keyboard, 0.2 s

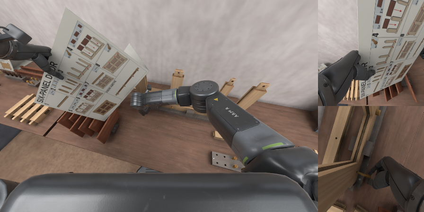R -123 608 430, -50 63 59, 68 71 -18, 3, tips 15 34 124, 16 59 126, 7 44 67, -10 42 60, -21 40 54. L -373 264 327, 1 100 0, 2 0 -100, 0, tips 16 -41 124, 16 -54 125, 3 -51 126, -12 -49 122, -27 -49 109. Base. Head 0 55. Camera 674, 0 82 57, 100 0 0

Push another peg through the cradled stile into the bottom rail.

R> d1 w3 x3
